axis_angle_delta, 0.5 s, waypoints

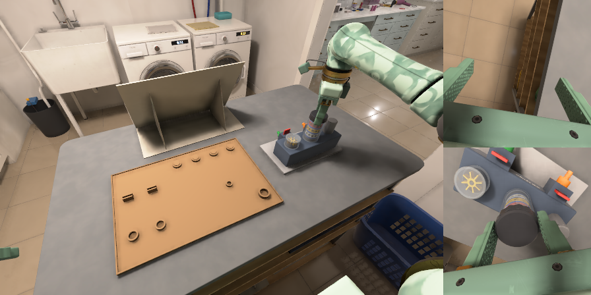R 499 -530 166, -1 0 -100, 68 -74 -1, 53. L 476 363 80, 42 0 -91, 0 -100 0, 110. Base. Head -25 44. Camera 161 -35 526, 65 -30 -70, -42 -91 0

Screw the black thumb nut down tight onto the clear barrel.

right position: 0.0 -0.1 -0.1; rotation: -0.01 0.01 -1.00 56.7; gripper: 4.9
left position: 0.0 0.0 0.0
base: 0.0 0.0 0.0
